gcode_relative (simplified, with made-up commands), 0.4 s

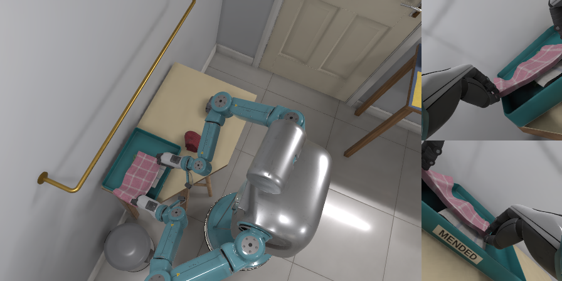R 521 9 843, 47 0 -88, 88 1 47, 0, tips 15 39 124, 21 52 125, 4 52 125. L 520 210 862, 47 0 -88, -88 -1 -47, 0, tips 15 -39 124, 22 -53 126, 4 -53 125. Base. Camera 249 414 2213, 8 -40 -91, -92 -39 10

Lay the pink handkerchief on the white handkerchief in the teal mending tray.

T1 G91 G1 X-4.0 Y0.6 Z0.4 A0.2 B1.5 C0.0 S20.1
T1 M100 (thumb) -0.9 -17.1 3.0
T1 M100 (index) 0.8 18.9 2.9
T1 M100 (middle) -0.3 13.5 2.2
T2 G91 G1 X-3.4 Y0.3 Z-0.4 A-0.1 B1.7 C0.0 S20.9
T2 M100 (thumb) -1.2 20.5 3.5
T2 M100 (index) 1.0 -19.6 2.8
T2 M100 (middle) -0.4 -13.3 1.9
